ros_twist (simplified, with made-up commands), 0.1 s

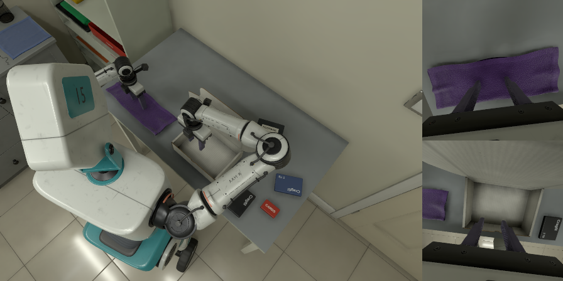R 366 -107 934, 0 0 -100, -29 -96 0, 50. L 483 273 829, 0 0 -100, -32 -95 0, 70. Base. Camera -27 -361 1932, 39 18 -90, 43 -90 0

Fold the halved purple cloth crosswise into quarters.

right_twist: {linear: {x: 0.000, y: 0.000, z: 0.000}, angular: {x: 0.00, y: 0.00, z: 0.00}}
right_gripper: {position: 0.050}
left_twist: {linear: {x: -0.008, y: -0.004, z: -0.069}, angular: {x: 0.00, y: 0.00, z: 0.00}}
left_gripper: {position: 0.070}
cmd_vel: {linear: {x: 0.000, y: 0.000}, angular: {z: 0.00}}
